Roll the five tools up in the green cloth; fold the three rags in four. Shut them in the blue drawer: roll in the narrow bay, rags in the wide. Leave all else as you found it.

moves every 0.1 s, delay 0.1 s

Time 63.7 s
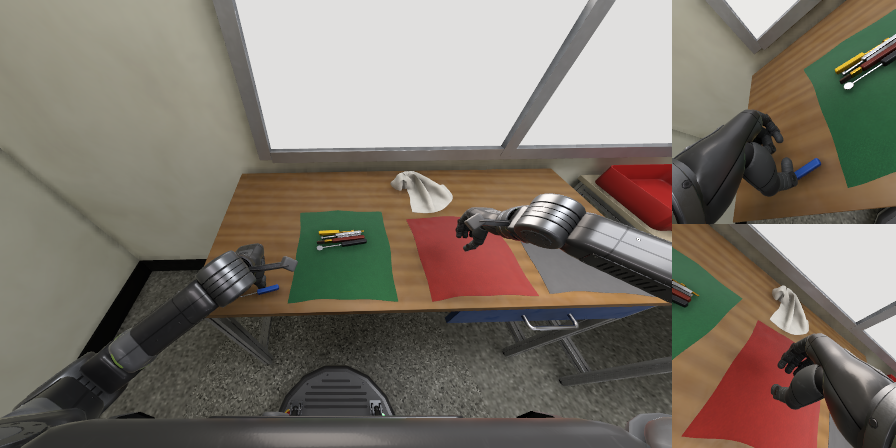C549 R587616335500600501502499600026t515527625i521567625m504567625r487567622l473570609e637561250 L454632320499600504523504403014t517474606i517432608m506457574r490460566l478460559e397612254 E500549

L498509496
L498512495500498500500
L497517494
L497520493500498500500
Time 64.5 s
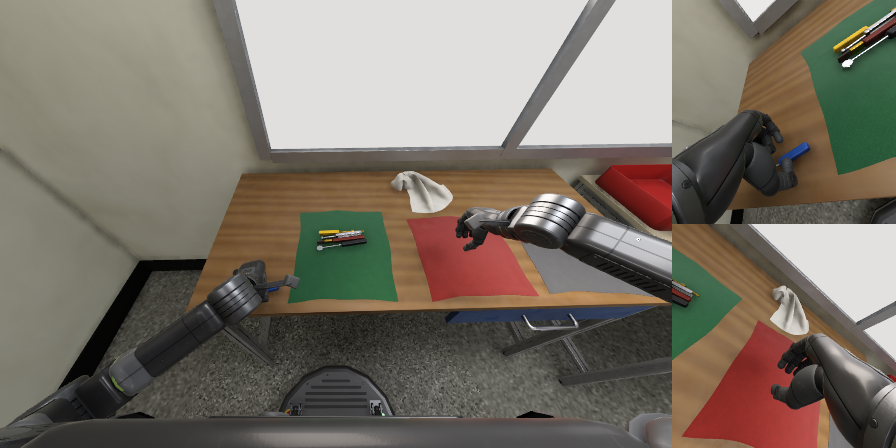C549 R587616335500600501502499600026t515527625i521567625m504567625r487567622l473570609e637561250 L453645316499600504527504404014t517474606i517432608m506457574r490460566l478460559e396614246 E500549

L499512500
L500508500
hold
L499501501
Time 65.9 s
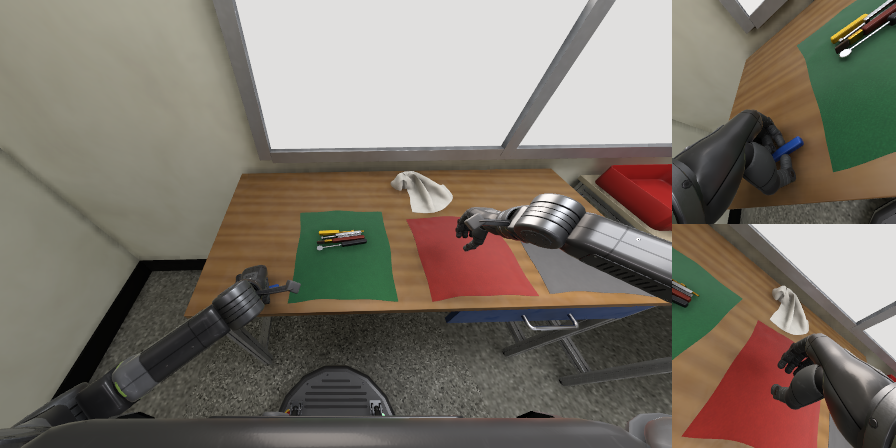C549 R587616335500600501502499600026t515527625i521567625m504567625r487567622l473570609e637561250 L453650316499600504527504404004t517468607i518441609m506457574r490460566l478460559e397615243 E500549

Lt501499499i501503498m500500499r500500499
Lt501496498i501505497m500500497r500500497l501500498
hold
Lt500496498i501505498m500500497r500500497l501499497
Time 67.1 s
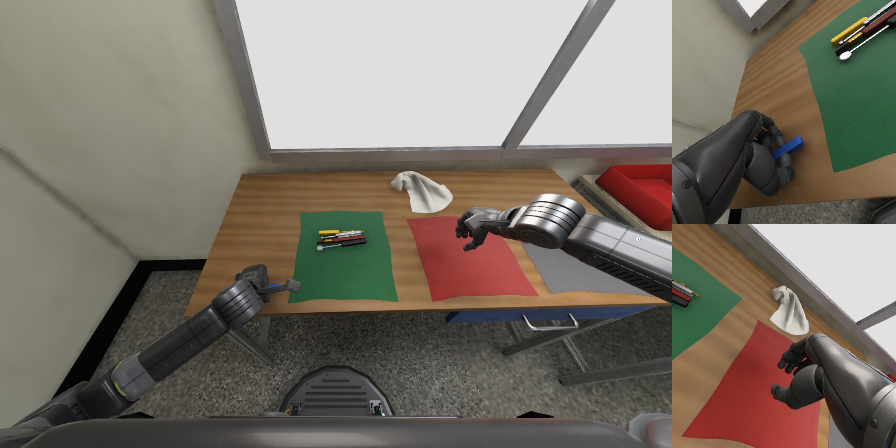C549 R587616335500600501502499600026t515527625i521567625m504567625r487567622l473570609e637561250 L453648316499600504527504404002t518467606i519442608m506457566r490459558l479460553e397615244 E500549

L501476501
L504473504m500499499r500499499l500499499
L514478511500501500500
L524486518500502500500
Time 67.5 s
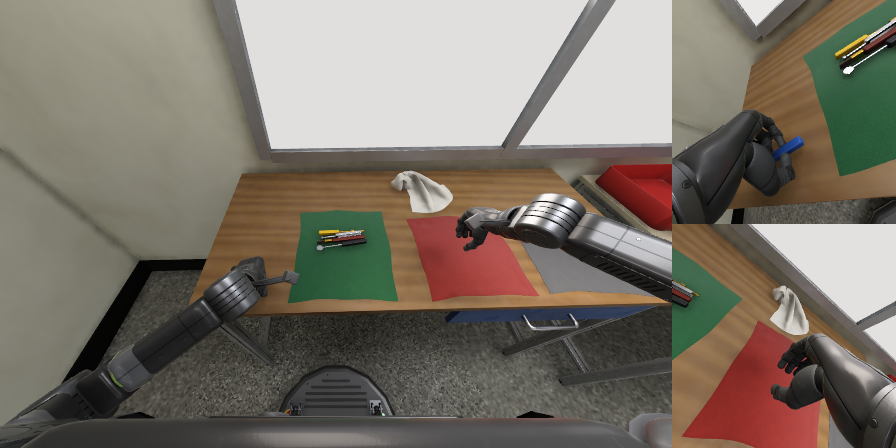C549 R587616335500600501502499600026t515527625i521567625m504567625r487567622l473570609e637561250 L454638316499600504527504404003t518467606i519442608m506456564r490458556l478458552e397614249 E500549

L530493522499502500500
L532497524499502501500
L532499524500502500500
L532499524501502500500e529501526
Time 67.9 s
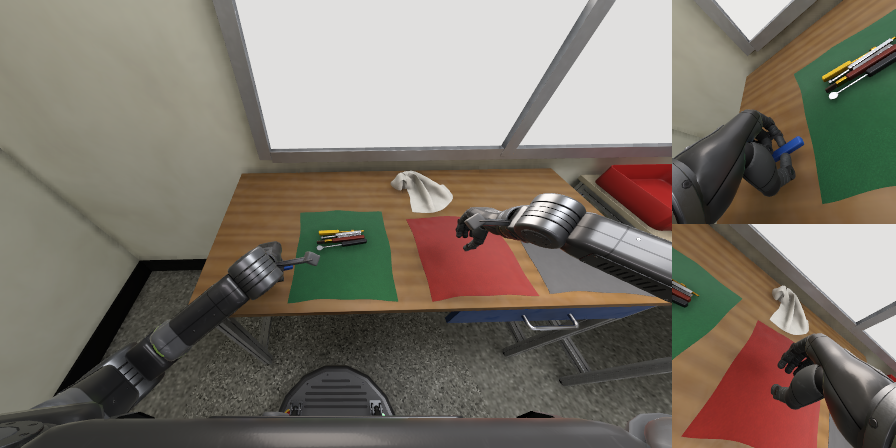C549 R587616335500600501502499600026t515527625i521567625m504567625r487567622l473570609e637561250 L466635325499600503525504403003t518467606i519442608m506456563r490458556l478458551e410618261 E500549

L532499523501502500500e528499525
L532499523500502500500
L531499523500502499500
L532499523501502499500
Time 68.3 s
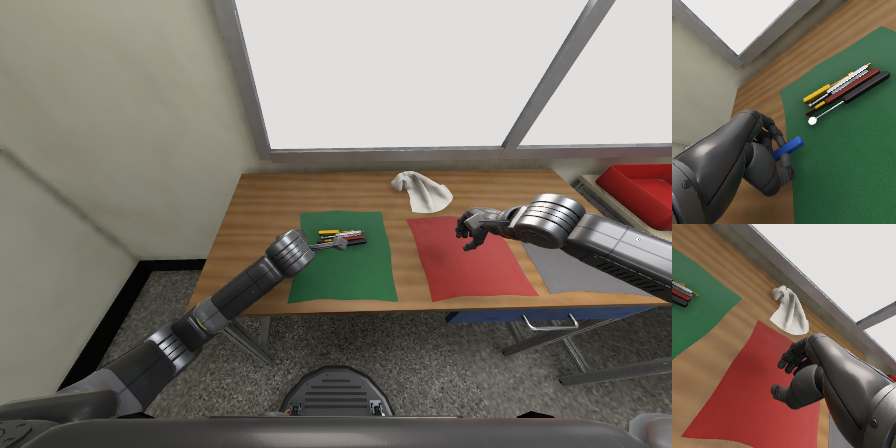C549 R587616335500600501502499600026t515527625i521567625m504567625r487567622l473570609e637561250 L480635335498600504522504402003t518467606i519442608m506456563r490458556l478458551e423618272 E500549

L531499523501502500500
L531499523500503500500
L531498522
L532498522501502499500
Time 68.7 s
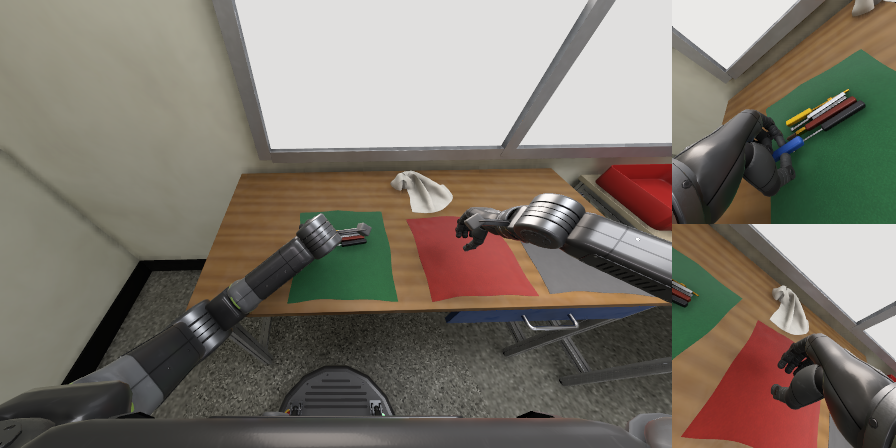C549 R587616335500600501502499600026t515527625i521567625m504567625r487567622l473570609e637561250 L493635345498600504518504402003t518467606i519442608m506456563r490458556l478458551e436616280 E500549

L532498523501502499500e528487517
L530500522501502500500e526486516
L526505519501502500500e523489512
L520511514e515491509
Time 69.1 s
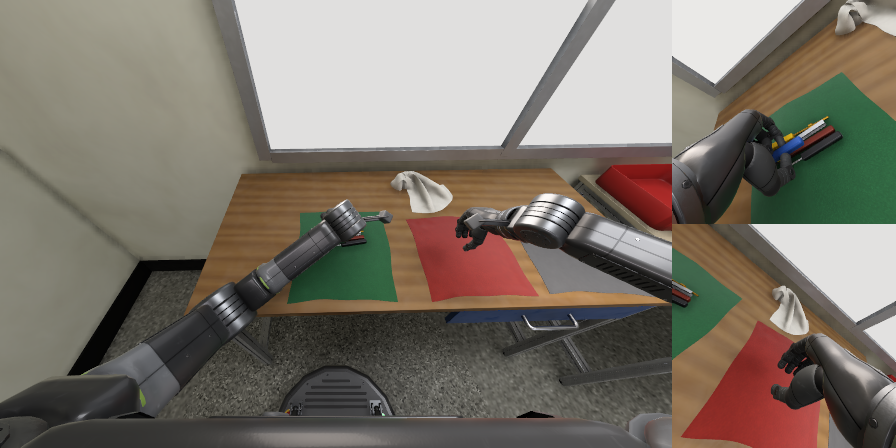C549 R586617335500600501502499600026t515527625i521567625m504567625r487567622l473570609e637561250 L507635355499600504516504401003t518467606i519442608m506456563r490458556l478458551e448611287 E500549

L510516507e504493507
L502517502e498498502
L499515500
L499511499
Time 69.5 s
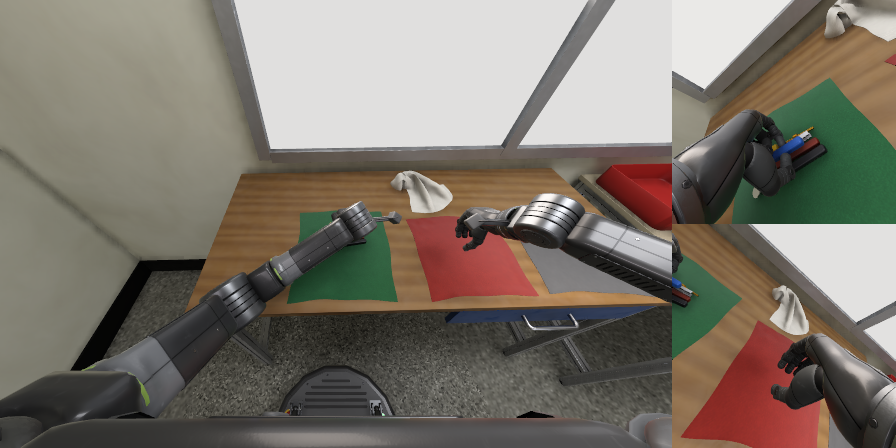C549 R586616335500600501502499600026t515527625i521567625m504567625r487567622l473570609e637561250 L513641359498600504515505401003t518467606i519442608m506456563r490458556l478458551e451608290 E500549

hold
L499501499
hold
hold
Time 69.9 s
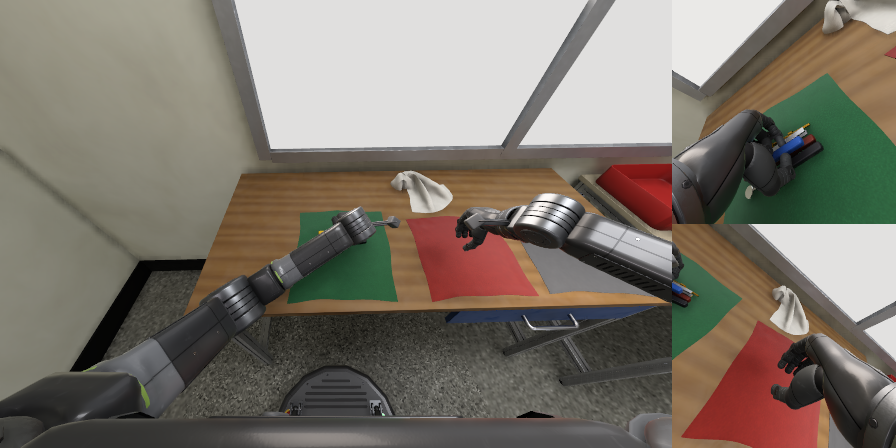C549 R586616335500600501502499600026t515527625i521567625m504567625r487567622l473570609e637561250 L513644359499600504514505401003t518467606i519442608m506456563r490458556l478458551e451609289 E500549

L498502498500500499500
L499504496
L499503497
hold
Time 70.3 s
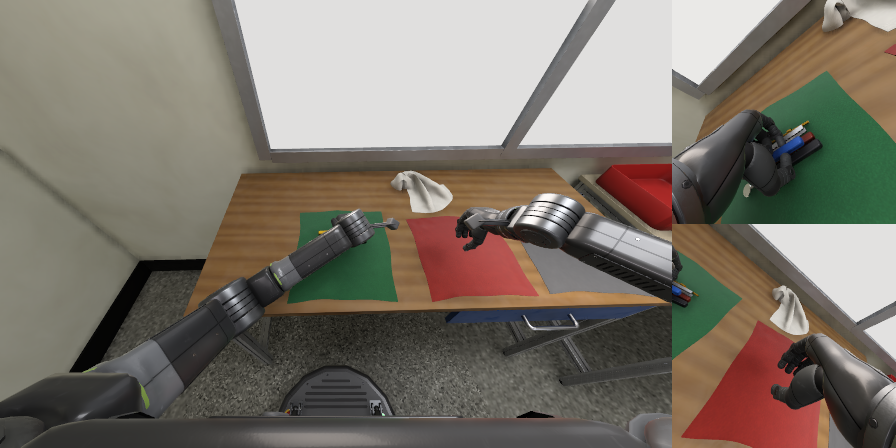C549 R586616335500600501502499600026t515527625i521567625m504567625r487567622l473570609e637561250 L513645358500600504515504401003t518467606i519442608m506456563r490458556l478458551e451610288 E500549

hold
hold
Lt500498499i500503499
Lt500501500i500501500
Li500499500
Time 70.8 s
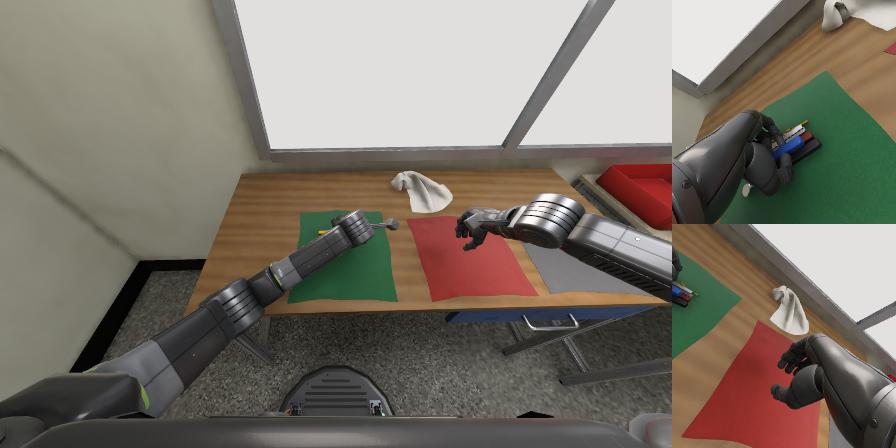C549 R586616335500600501502499600026t515527625i521567625m504567625r487567622l473570609e637561250 L513646358500600504515504401003t518467606i519442609m506456563r490458556l478458551e451610288 E500549

Lt500502500i500498500
Lt500502500i500497499
Lt500503501i500497500
Lt499505500i499493500m500501504r500500503l501502502
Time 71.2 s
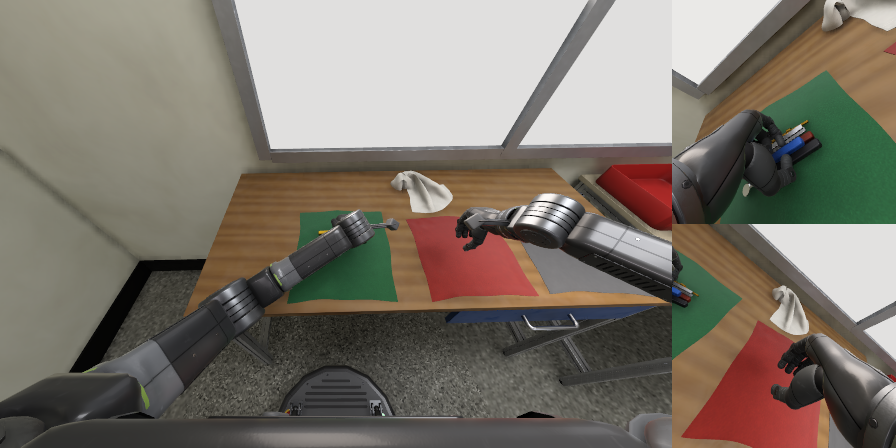C549 R586616335500600501502499600026t515527625i521567625m504567625r487567622l473570609e637561250 L513646358500600504515504401007t518469607i519439608m506456563r490458556l478458551e451610288 E500549

Lt500503500m500501507r500501504l500501503
Lt500501499i499496499m500501507r500503505l501502505
Lm500500506r500501506l500501504
Lm500500504
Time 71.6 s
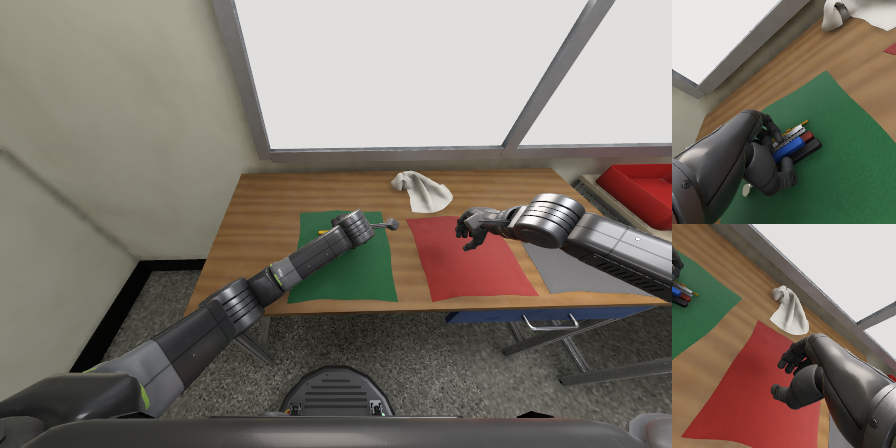C549 R586616335500600501502499600026t515527625i521567625m504567625r487567622l473570609e637561250 L513646358500600504515504401013t518473606i518433608m506457570r490460561l478460555e451610288 E500549

Lr500499503l500500502
Lr500500502
Ll500500502
hold
L499497499m500500501r500500501l501500501
L499493499
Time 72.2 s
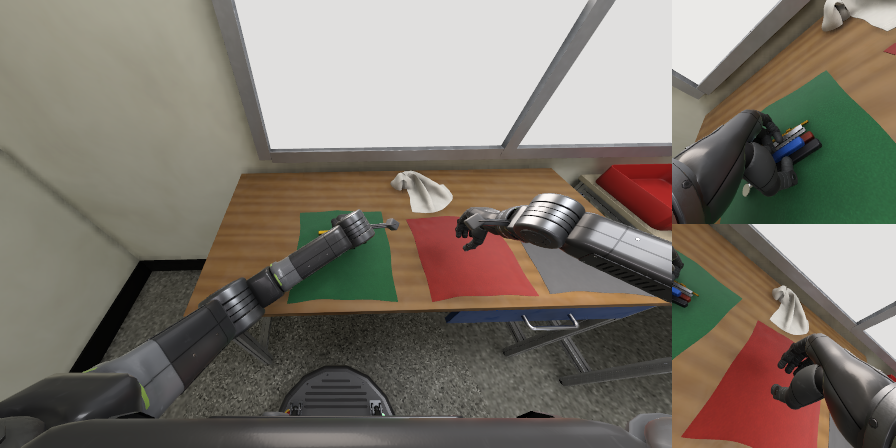C549 R586616335500600501502499600026t515527625i521567625m504567625r487567622l473570609e637561250 L513646358500600504515504401013t518473606i517433608m506457573r490460565l478460559e451610288 E500549

L498488499l501501501
L498484500
L493483501499503500500
L486483502498507500500
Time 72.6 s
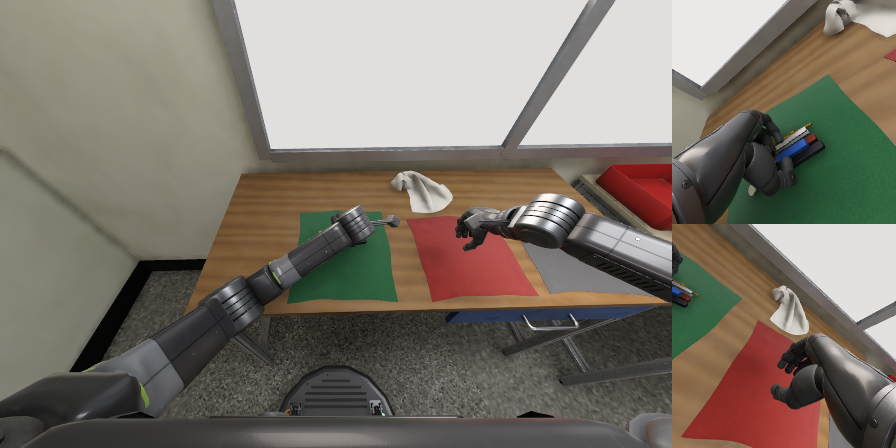C549 R586616335500600501502499600026t515527625i521567625m504567625r487567622l473570609e637561250 L513641358500600504514504401013t518473606i517433608m506457574r490460566l479461560e449609289 E500549

L480486503498508500500
L480491503498508500500
L483494502498507500500
L487495501498505500500
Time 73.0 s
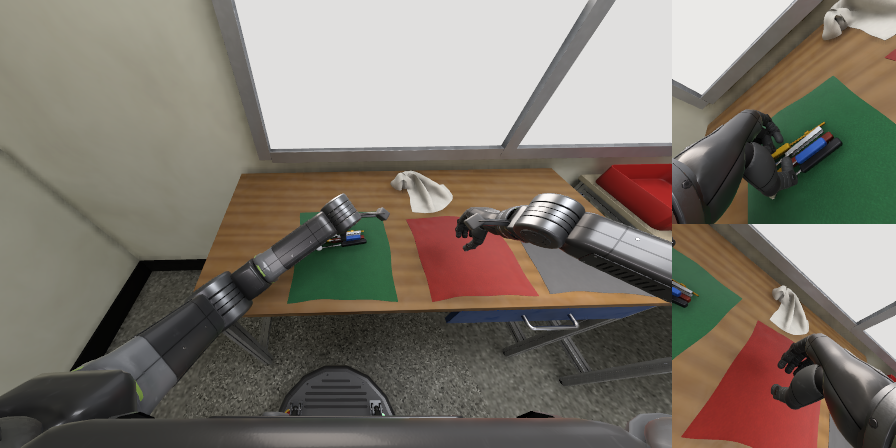C549 R586616335500600501502499600026t515527625i521567625m504567625r487567622l473570609e637561250 L505636359500600501503501400013t518472606i517433608m506457574r490460566l479461560e441607290 E500549

L492497501499503499500
hold
L499499499500501500500
hold
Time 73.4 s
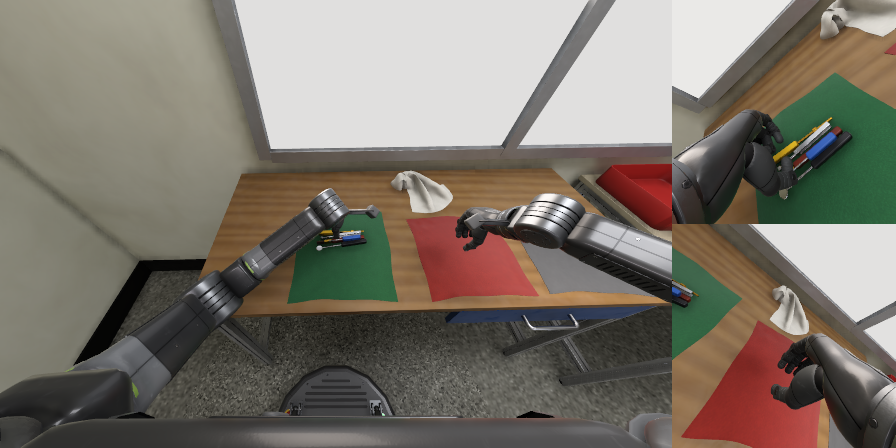C549 R586616335500600501502499600026t515527625i521567625m504567625r487567622l473570609e637561250 L503635360500600500499500400013t518472606i517433608m506457574r490460566l479461560e439607290 E500549

hold
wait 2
Lt500503504i499497506m500500504r500500501
Lt500513514i499485515m499497520r500502512l500501504
Lt499526518i501471517m498476542r498492537l500499525
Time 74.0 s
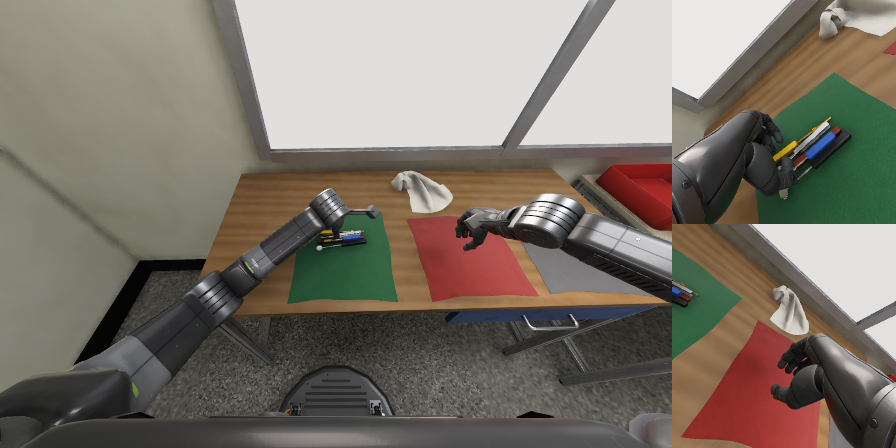C549 R586616335500600501502500600026t515527625i521567625m504567625r487567622l473570609e637561250 L503635360500600500498500400015t518474609i517430612m506457577r490460567l479461560e439607290 E500549

Lt499533512i503468508m498445544r495457553l497476546
Lt499525503i505479501m499447528r495433540l492441539
Lt498513499m500463509r498444516l493437515
Lt498506499i502497500m500483500r502476500l496461496
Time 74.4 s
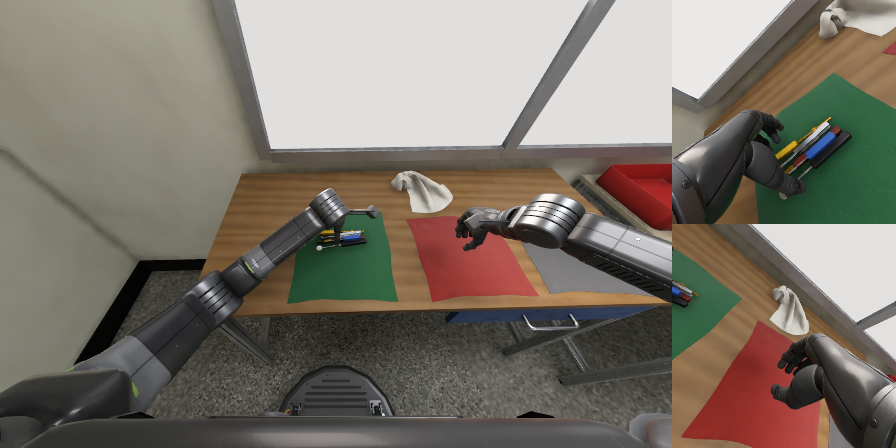C549 R586616335500600501502499600026t515527625i521567625m504567625r487567622l473570609e637561250 L503635360500600500498500400093t517508624i520395624m504405626r485409624l474422611e439607290 E500549

Lr502492498l500485493
Lr501496499l500495497
hold
hold
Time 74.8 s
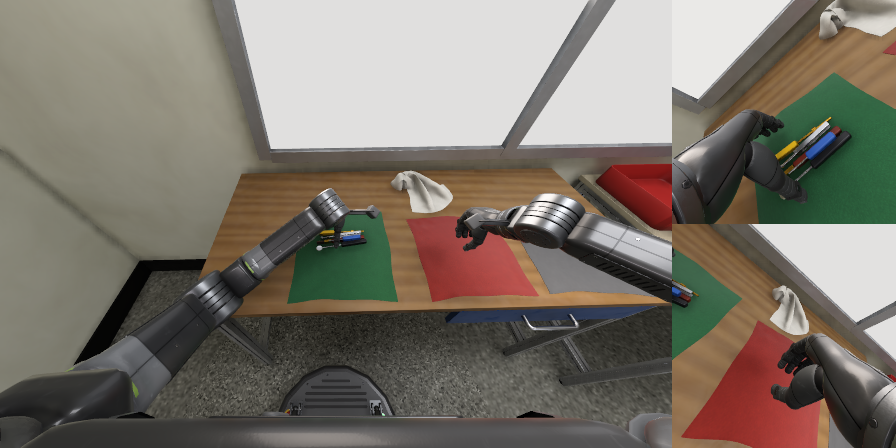C549 R586616335500600501502499600026t515527625i521567625m504567625r487567622l473570609e637561250 L503635360500600500498500400096t515512623i521396625m504394625r487395622l472397603e439607290 E500549

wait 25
L498502500
L498506500500501500500
L498510499500502500500
L498513499500503500500e495502497
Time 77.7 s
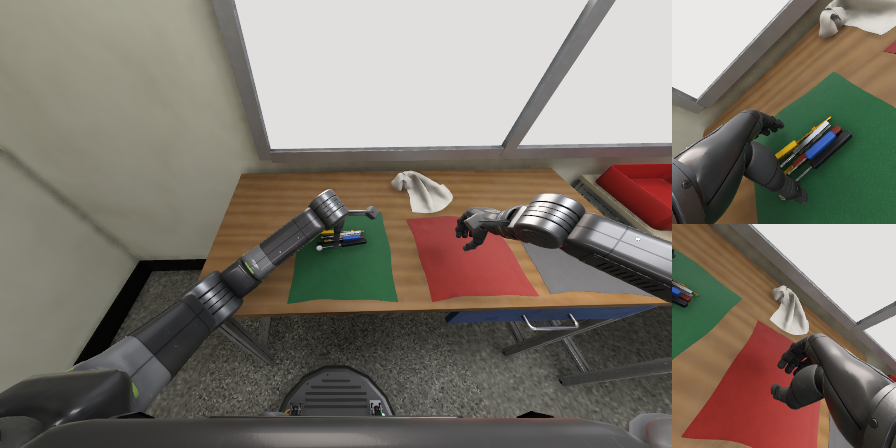C549 R586616335500600501502499600026t515527625i521567625m504567625r487567622l473570609e637561250 L502636360500600500498500400096t515512623i521396625m504394625r487393622l472398603e439608290 E500549

L497515499500503500500e495502497
L497514499500502500500e496503496
L498511498500502499500
L499508499
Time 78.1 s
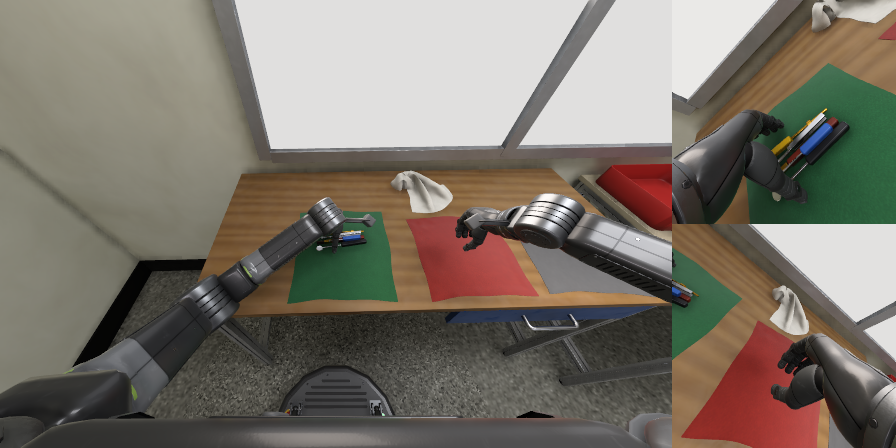C549 R586616335500600501502499600026t515527625i521567625m504567625r487567622l473570609e637561250 L502643360500600500494500400096t515512623i521396625m504394625r487393622l472398603e437609289 E500549

L499504499500501500500
hold
hold
hold
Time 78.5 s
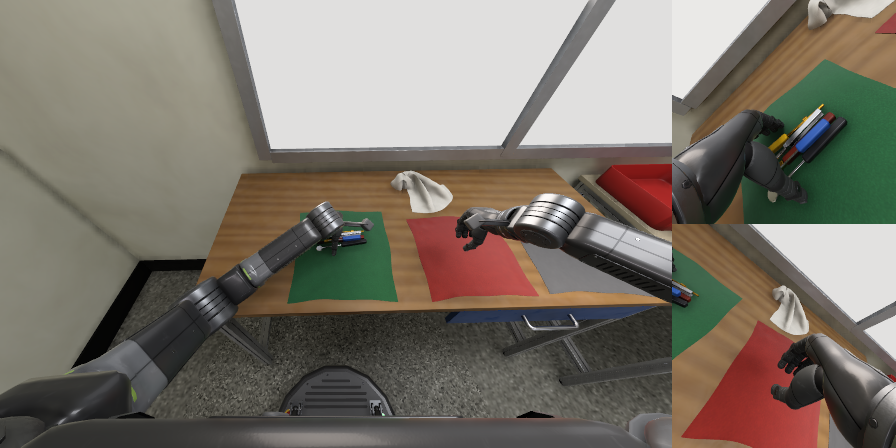C549 R586617335500600501502500600026t515527625i521567625m504567625r487567622l473570609e637561250 L502645360500600500492500400096t515512623i521396625m504394625r487393622l472398603e437609288 E500549

hold
hold
Lt500491502i500504501m500504500r500504500l500504502
Lt500485502i500510501m500510500r500510500l500509504
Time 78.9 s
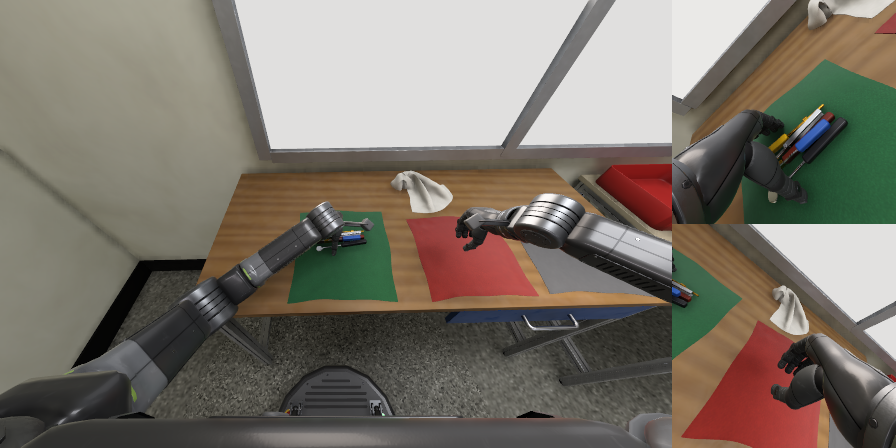C549 R586617335500600501502500600026t515527625i521567625m504567625r487567622l473570609e637561250 L502645360500600500492500400096t515512623i521396625m504394625r487393622l472398603e437609288 E500549

Lt500485501i500510500m500512500r500512500l500511505
Lt500489500i500507499m500512500r500512500l500511503
Lt500491499i500507499m500512500r500512500l499512501
Lt500489500i500511500m500512500r500512500l500511500
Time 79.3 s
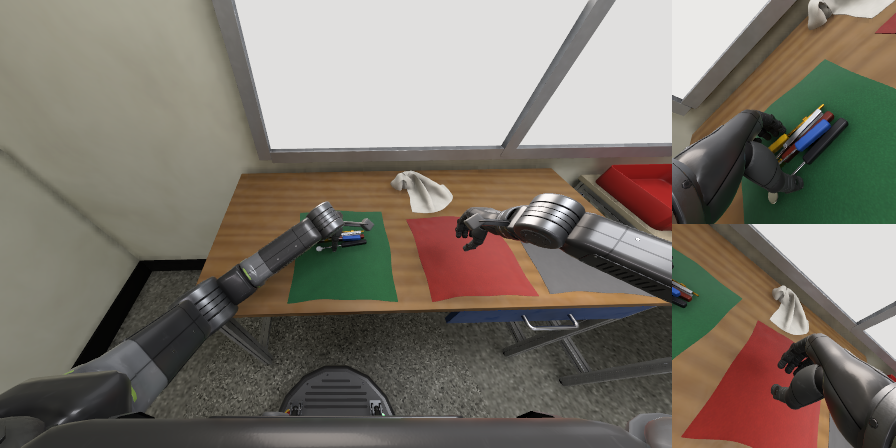C549 R586616335500600501502499600026t515527625i521567625m504567625r487567622l473570609e637561250 L502645360500600500492500400071t515495625i521408626m504408625r487408622l473413610e437609288 E500549

Lt500488500i500511500m500512500r500512500l500503499
Lt500496500i500511500m500510500r500510500l500502500
Lt500498500i500505500m500505500r500505500
Lt500498500i500505500m500503500r500503500
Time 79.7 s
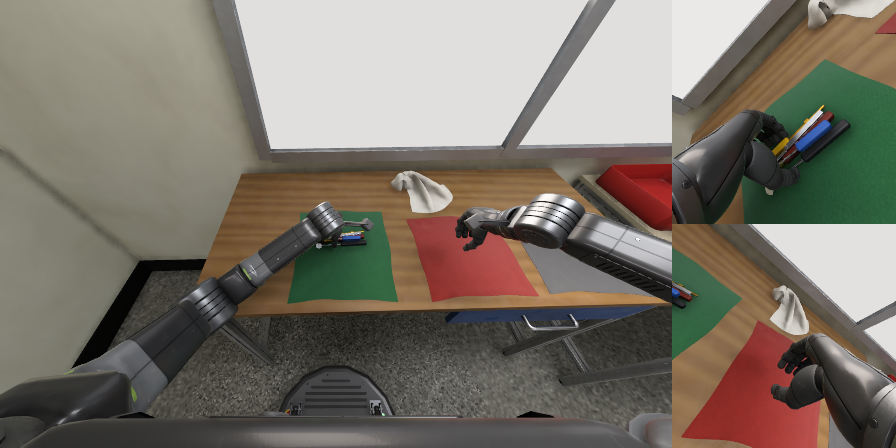C549 R586616335500600501502500600026t515527625i521567625m504567625r487567622l473570609e637561250 L502645360500600500492500400048t515485625i521421626m504423625r487422622l473421609e437609288 E500549

Li500502500
Lt500496500r500505500l500504500
Lt500496499i500503499m500502499r500506500l500506500
Lt500499500i500501500m500501500r500499500l500499500
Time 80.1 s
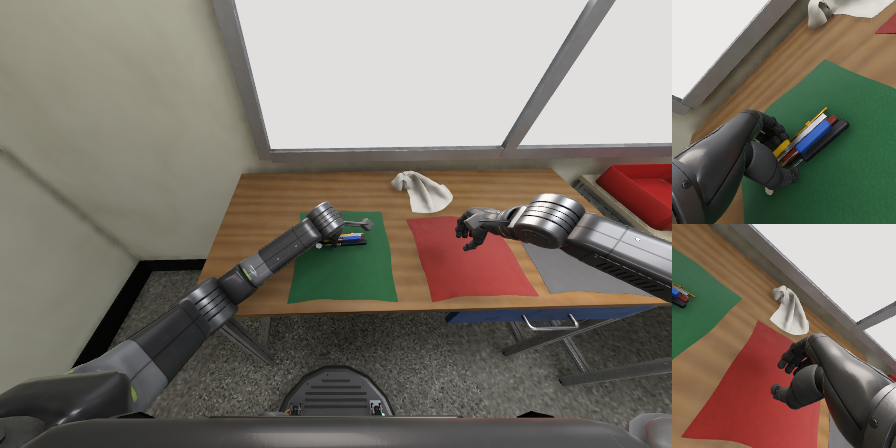C549 R586616335500600501502499600026t515527625i521567625m504567625r487567622l473570609e637561250 L502645360500600500492500400044t515483625i521423626m504424625r487425622l472423609e437609288 E500549

Lt500499500i500502500
hold
hold
hold
